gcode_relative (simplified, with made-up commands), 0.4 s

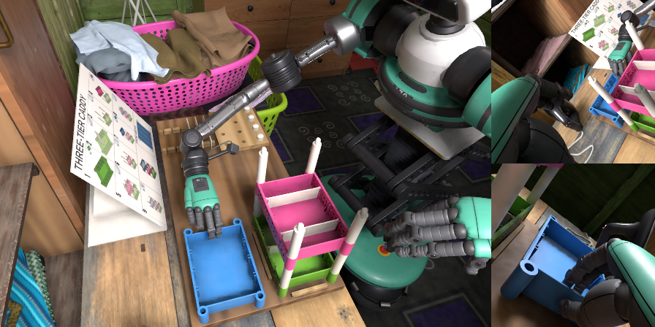R 704 30 58, 9 43 -90, 18 88 44, 7, tips 15 36 125, 24 58 125, 6 58 126, -10 40 66, -22 39 60. L 519 364 360, 17 -18 -97, -67 70 -25, 96, tips 15 12 123, 21 -106 124, 4 -106 125, -12 -107 122, -28 -104 102. Base. Camera 863 449 752, -34 -61 -72, -89 45 4

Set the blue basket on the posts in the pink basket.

T1 G91 G1 X0.0 Y0.0 Z0.0 A0.0 B0.0 C0.0 S0.0
T1 M100 (thumb) 1.0 6.7 -3.7
T1 M100 (index) -0.8 -7.3 -1.7
T1 M100 (middle) -0.4 -5.1 -2.0
